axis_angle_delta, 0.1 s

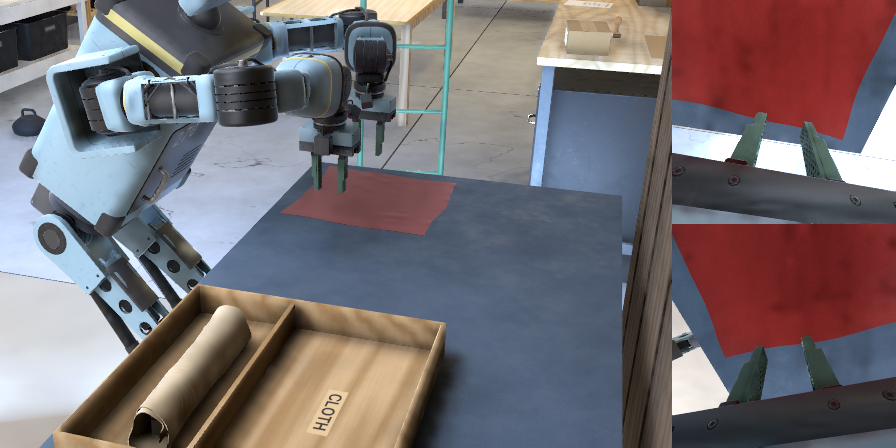R 428 -47 868, 1 0 -100, 100 -3 1, 40. L 434 199 867, 0 0 -100, -100 1 0, 39. Base. Camera 956 -1585 1497, -29 87 -40, 95 32 1

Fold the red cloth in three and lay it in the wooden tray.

right position: 0.1 0.0 -1.5
left position: 0.1 0.0 -1.4
